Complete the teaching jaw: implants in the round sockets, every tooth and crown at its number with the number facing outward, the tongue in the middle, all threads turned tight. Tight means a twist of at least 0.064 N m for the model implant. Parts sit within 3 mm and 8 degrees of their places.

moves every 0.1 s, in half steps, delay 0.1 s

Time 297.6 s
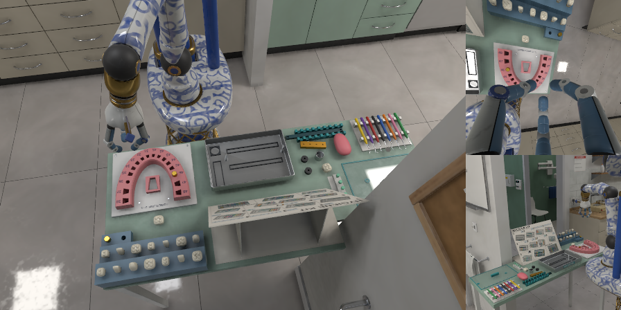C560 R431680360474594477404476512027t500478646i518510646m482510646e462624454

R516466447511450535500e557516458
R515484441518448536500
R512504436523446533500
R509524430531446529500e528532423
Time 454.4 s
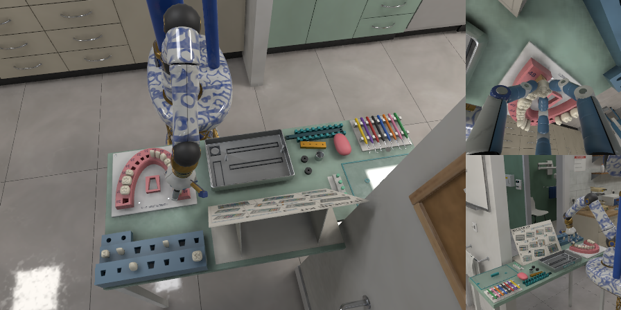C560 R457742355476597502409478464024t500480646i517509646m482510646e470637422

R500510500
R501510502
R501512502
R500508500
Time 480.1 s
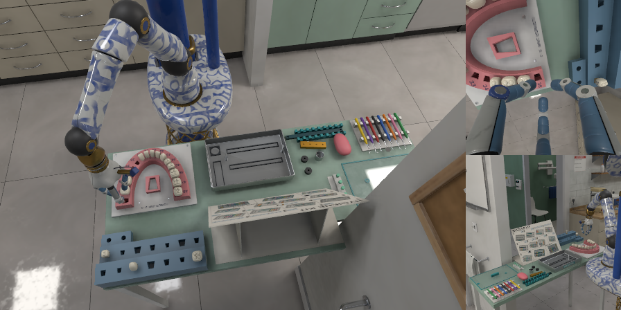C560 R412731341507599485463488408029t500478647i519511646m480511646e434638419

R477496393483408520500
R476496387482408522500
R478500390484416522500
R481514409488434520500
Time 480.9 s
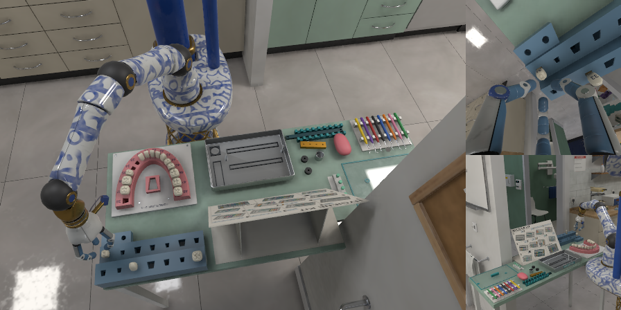C560 R405735305504597475562478425029t500478647i519511646m480511646e424663398

R500512500
R500504500498500501500
hold
hold
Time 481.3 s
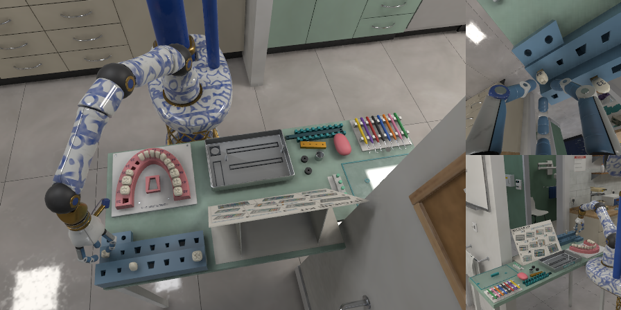C560 R404738305503596474563477426029t500478647i519511646m480511646e424662398

hold
R502510499
R501522497
R501528497
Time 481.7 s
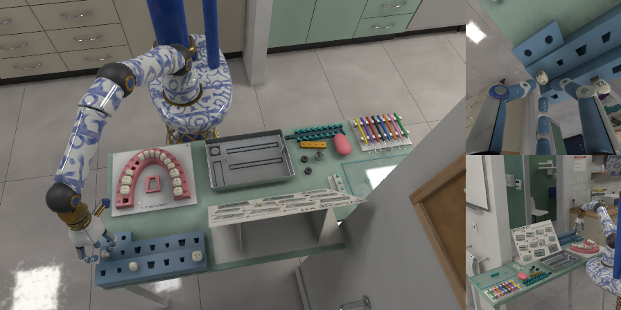C560 R405740305503596474563477426029t500478647i519511646m480511646e424663398

R500530500
R501524502
R500516500
hold
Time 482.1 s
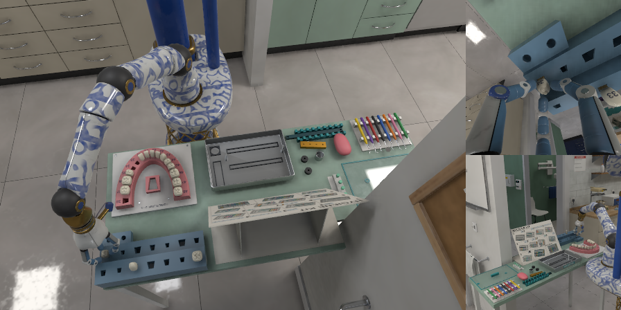C560 R405745305504596474563477426029t500478647i519511646m480511646e424665397

hold
Rm500500501
hold
Rt500503500i498499500m502500500
Rt500505500i496498500m505498500
Rt500505500
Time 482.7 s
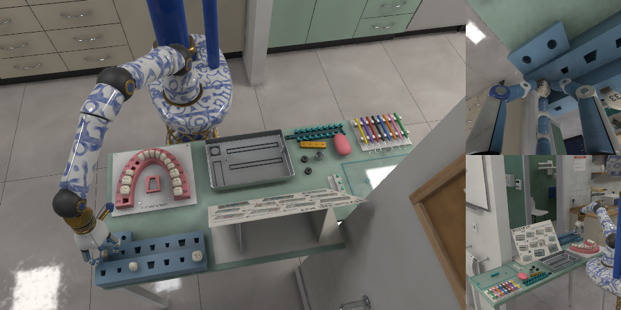C560 R405746305503596473563477426025t500480647i518511646m482511647e424665397

Rt500505500i496497500m504497500
Rt500505500i496497500m505497500
Rt500503498i497498498m503498498
Rt500506496i492495495m509495495
Rt500510494i487492492m513492491
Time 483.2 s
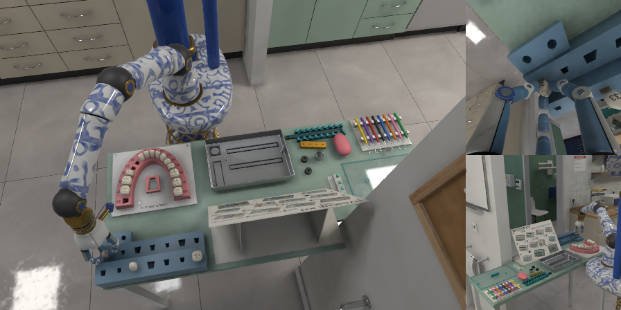C560 R405746305503596473563477426019t500483647i516509647m485509647e424665397

Rt500511495m514492492
R500492500t500509496i489494494m511494494
R500484500t500507497i491496496m508495496
R500478500
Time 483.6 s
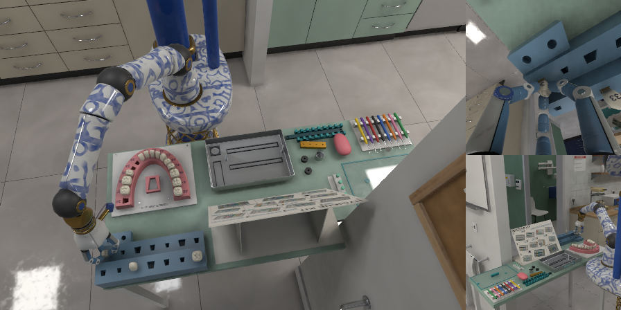C560 R405745304503596473563477426017t500484646i515509646m486509646e424664397

R500472500
R500464500
R500458504502498499500
R502452517503490501500
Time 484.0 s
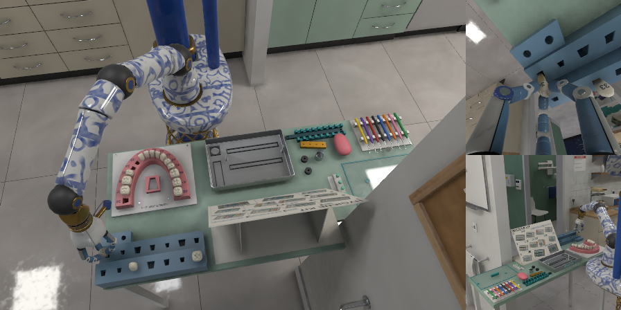C560 R405738305504596474563477426018t500484646i515509646m485508646e424662398

R504446534503482501500
R509460570503474501500
R511478602503464501500
R515488618504456500500t500509496i489494494m511494494
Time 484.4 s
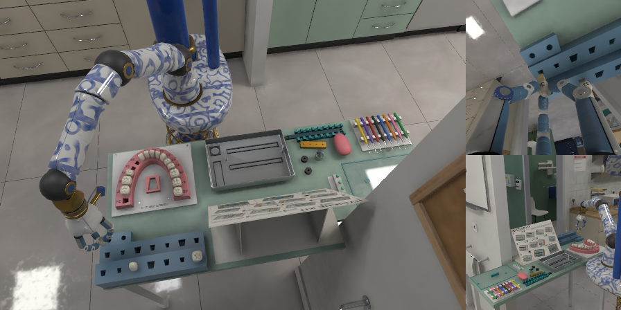C560 R406729316506597476575479437018t500484646i515509646m485508646e424648410

R517490617504452500500t500510496i488493494m512493494
R516490615504450500500t500510495i487492493m513493493
R514490616504450498500
R515490618503450496500
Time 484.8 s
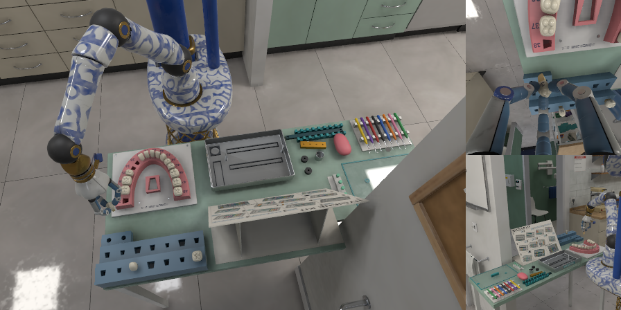C560 R409727342513597481593481467017t500485646i515509646m486509646e424635429

R515490618503450496500
R515492618502454495500
R513496610500460496500
R510520585500468496500
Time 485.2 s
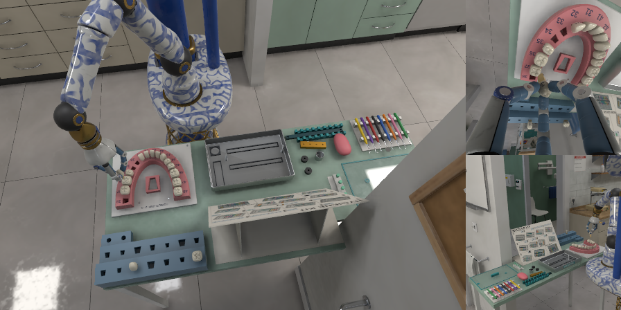C560 R412725368520597487598480501017t500485646i515509646m486509646e430628445

R508544555501476497500
R504554525
R500548509502496499500
R499530503
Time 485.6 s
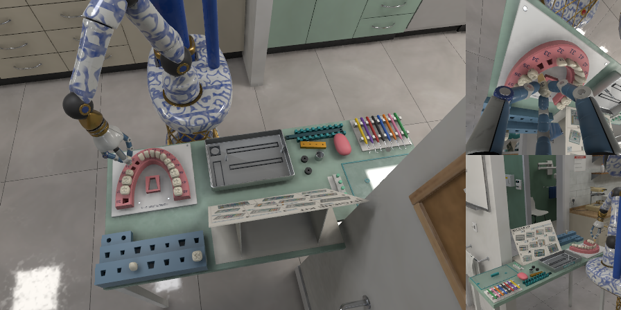C560 R413734378523597490596478515017t500485646i515509646m486509646e427628445

R500514500t500508497i489494495m511494495
Rt500507497i491495495m509495495
Ri491495496m509495496
Rt500507497
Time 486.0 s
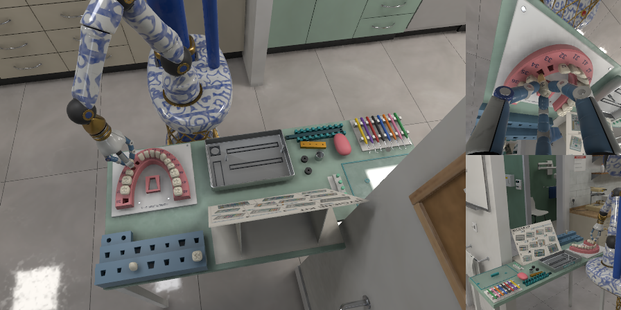C560 R413737378524597490596478516017t500484646i515509646m486509646e427629444

hold
R500500500
R500504500497502504500
R501506502496504505500
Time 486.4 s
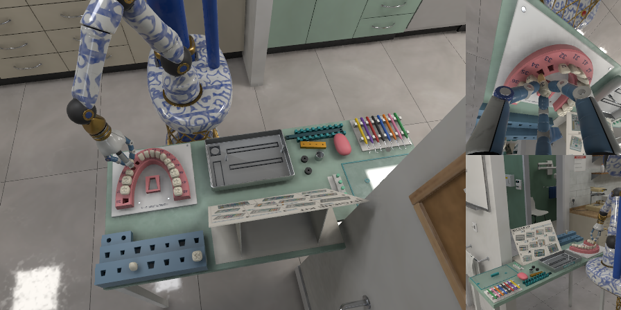C560 R413737378523597490596479516018t500484646i515509646m486509646e427629444

R501506502
R500510500
R499512498
R500510500
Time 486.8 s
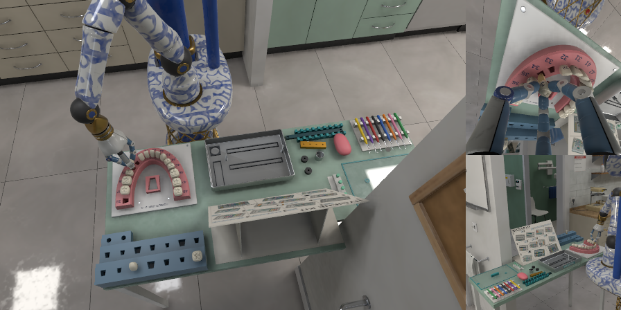C560 R413739378522597488597480514018t500484646i515509646m486509646e427629444

R500510500
R500510500
R500510500
R500510500
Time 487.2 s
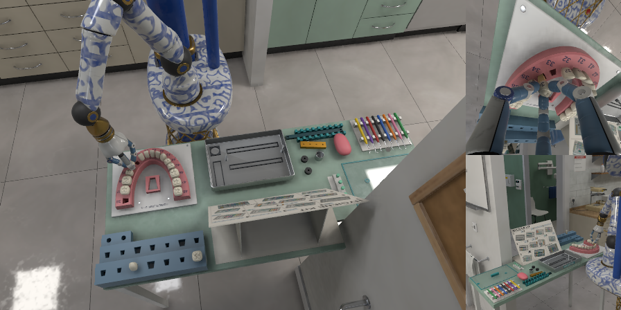C560 R413742378522597488597480514018t500484646i515509646m486509646e425629443

R500512500
R500512500
R500510500
R500508500
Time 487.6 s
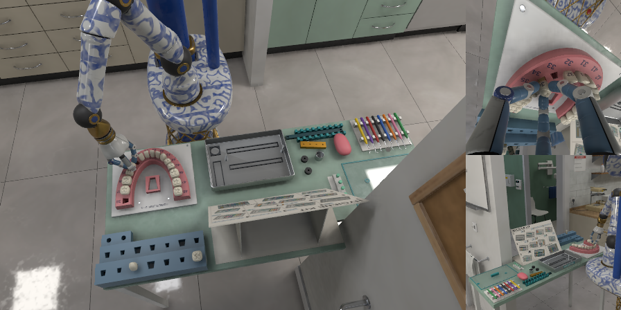C560 R413744378522597488597480515018t500484646i515509646m486509646e424630442

hold
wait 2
Rt500504498i494497497m505497497
Rt500501500i499499500m501499500
Rt500499500i501500500m499500500
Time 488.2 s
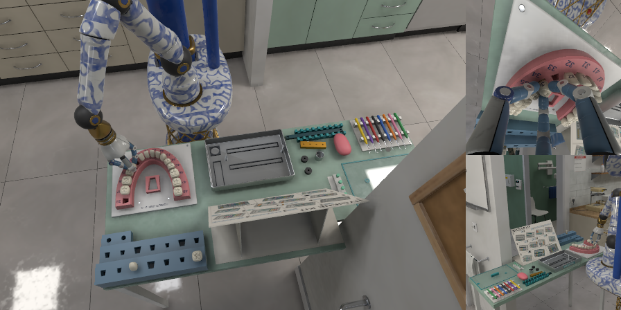C560 R413745378522597488597480514018t500484646i515509646m485509646e424630442

Rt500499500i501501500m499501500
Rt500498500i502501500m498501500
hold
Rt500498500
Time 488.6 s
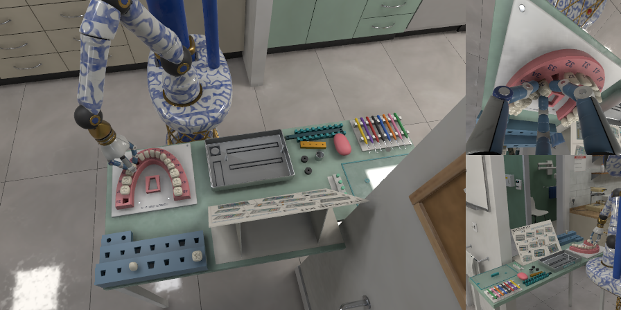C560 R413745378521597488597480514022t500482647i517510646m483510647e424630442

Rt500498500m499501500
hold
hold
R500494500t500499500
R500482500
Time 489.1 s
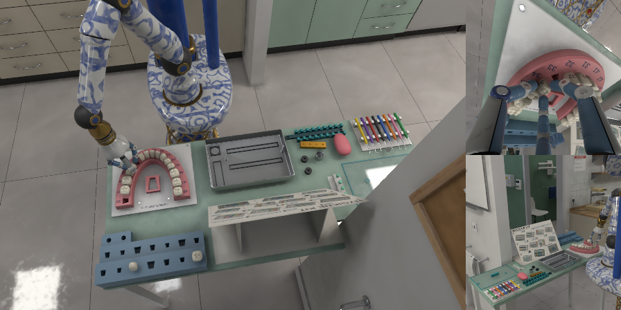C560 R413745378522597488597480515025t500480647i518511647m482511647e424630442

R503464496
R508448489500498500500
R521446471498496501500
R546462441498492501500
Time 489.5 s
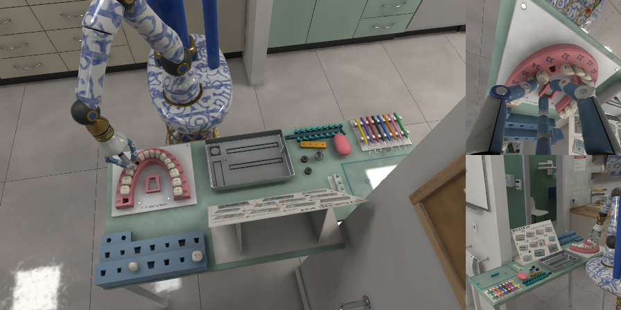C560 R415736376521597488597481515026t500479647i518511647m482511647e429628444

R564478418500490500500
R568486409500490500500
R569486411497490499500
R571486410496488500500
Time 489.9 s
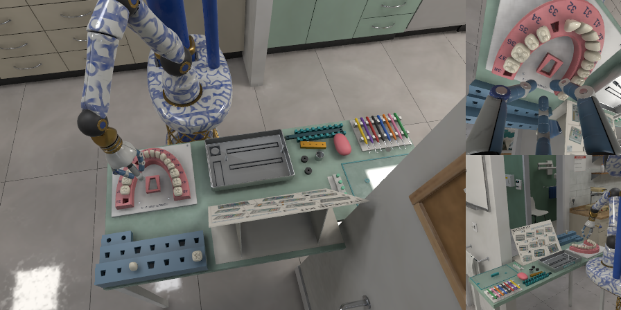C560 R429731359521597489596482522026t500479647i518511647m482511647e429631434

R571488410496488500500
R570490408497488499500
R572488407497488499500
R570488408496488500500
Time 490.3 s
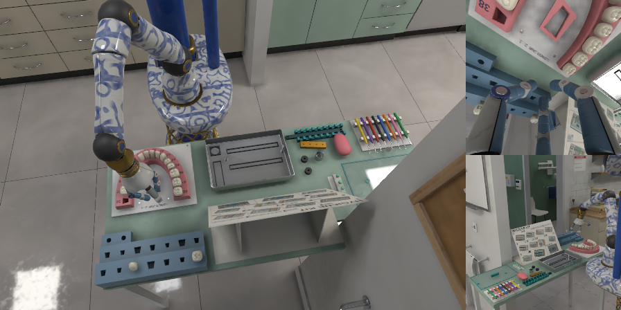C560 R445728339522597490593482532026t500479647i518510647m482511647e430639419

R570488408496488500500
R570488408496488500500
R570488408496490500500
R570488408496490500500
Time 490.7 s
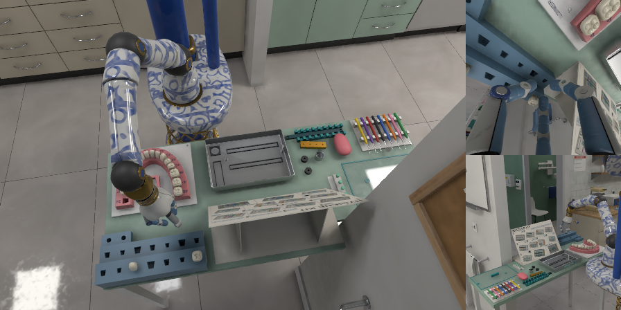C560 R461725319523597491590483540026t500479647i518510647m482511647e437652402

R567496415496490500500
R552514431496494500500
R533528454496496500500
R514532479
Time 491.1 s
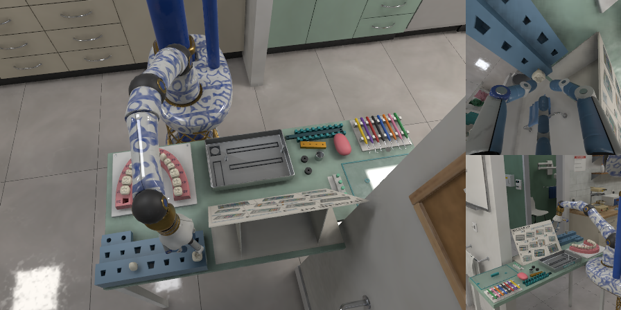C560 R474726303523597491587483546026t500479647i518510647m482511647e449671388

R504528494
R499518498500500500500
R499510498
hold
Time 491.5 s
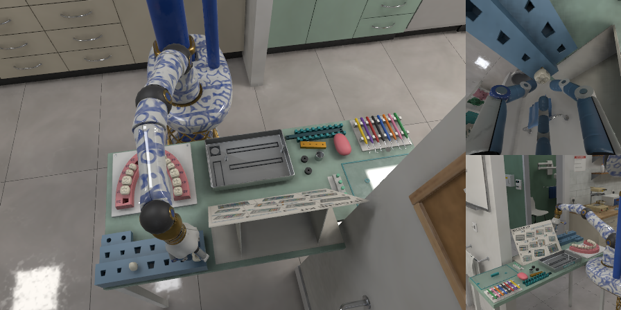C560 R475732301523597491587484547026t500479647i518510647m482511647e449673387

hold
hold
hold
R498510501t500496500i504502500m496502500
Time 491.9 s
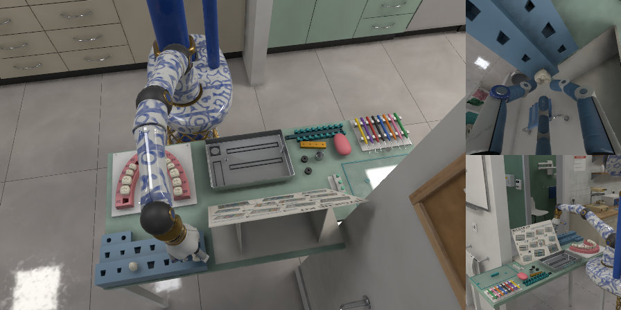C560 R475732301523597490587484547026t500479647i518510647m482511647e449673388

R498520501t500495500i505503500m495503500
R498528501
R500530500
R500524500t500499500m499500500
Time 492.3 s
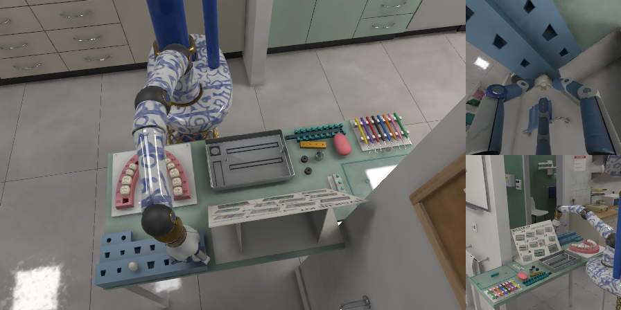C560 R475737301523597490587484547036t500474647i522513647m478513647e448673387

R500514500
hold
hold
hold
Rt500506500i496497500m505497500
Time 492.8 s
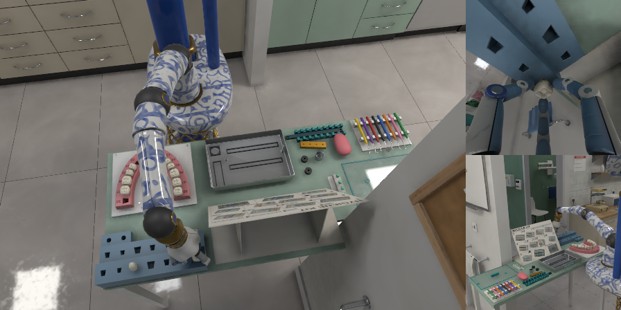C560 R475739301523597490587484547037t500474647i523513647m477513647e447674387

hold
Rt500506500i496497500m505497500
Rt500506500i495498500m505497500
Rt500502499i497499499m503498499
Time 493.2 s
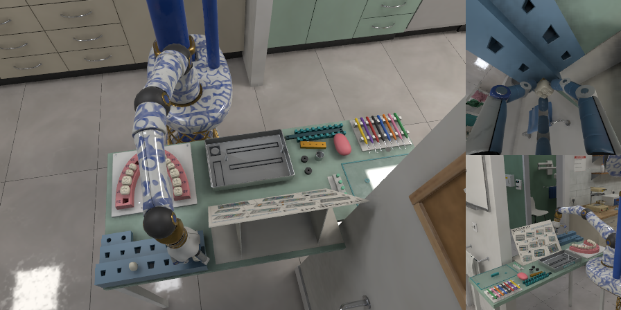C560 R475739301523597490587484547027t500480647i519511647m481511648e447673387

Rt500506497i492496496m508495496
Rt500509495i487492493m514492492
Rt500511495i486492493m515492492
R500496500
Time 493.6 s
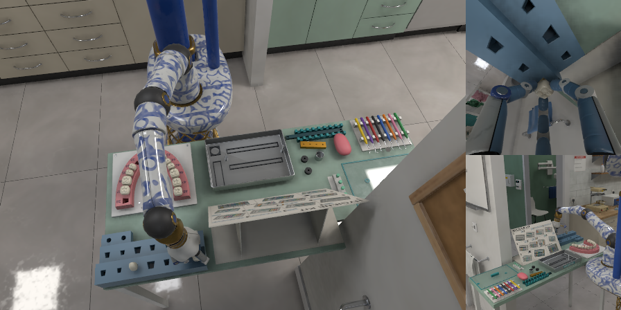C560 R475739301523597490587484547025t500480646i519510646m483510646e447674387

R500488500m513492493
R500480500
R501474502
R501466502
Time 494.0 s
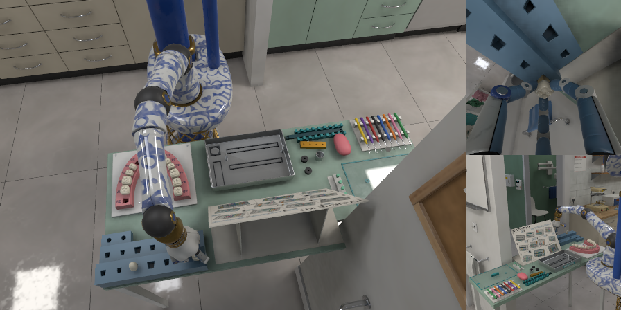C560 R475735301523597490587484547024t500480646i518510646m483510646e448673388

R500458500500502500500
R495456503504516500500
R485456510513540498500
R471462522521564496500
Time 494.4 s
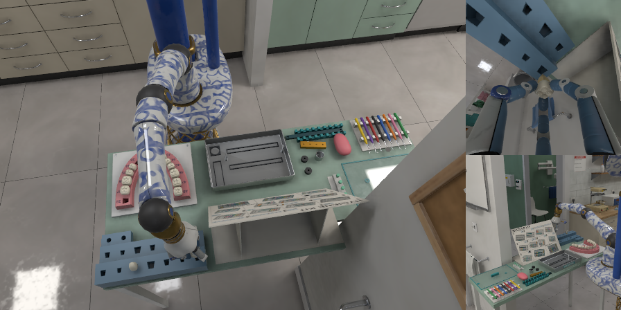C560 R474726302522597491593482532024t500480646i518510646m483510646e449671388

R456480536527582495500
R448494542529592496500
R447498541529596499500
R452500538530596501500
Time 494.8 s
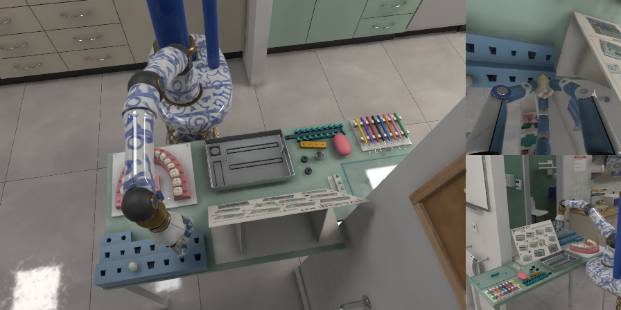C560 R463723310520598496591479463024t500480646i518510646m483510646e444661394

R453500535528596502500
R455500534528598502500
R456500533527598504500
R458502532525596505500
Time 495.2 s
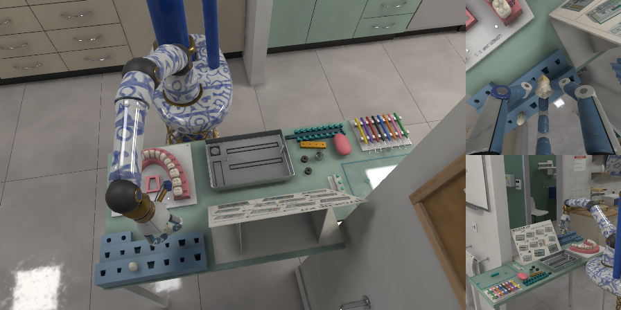C560 R453724318518598501540494408024t500480646i518510646m483510646e443656398

R460502532525594505500
R458500532526596507500
R460500532525596510500
R460500532523596511500
